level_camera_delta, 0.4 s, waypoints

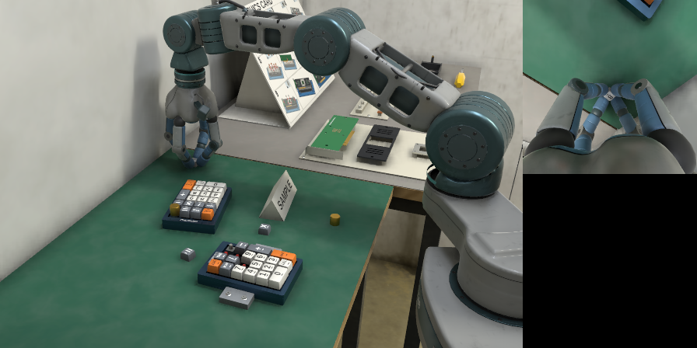R -134 512 1064, 0 100 0, -91 0 42, 14, tips 0 -17 157, 16 0 157, 0 17 157, -17 0 157. Base. Camera 530, 1 46 89, 100 -1 0

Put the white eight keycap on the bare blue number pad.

R500498500500500500486t500507496i487500494m500488494r513500494 B500500500
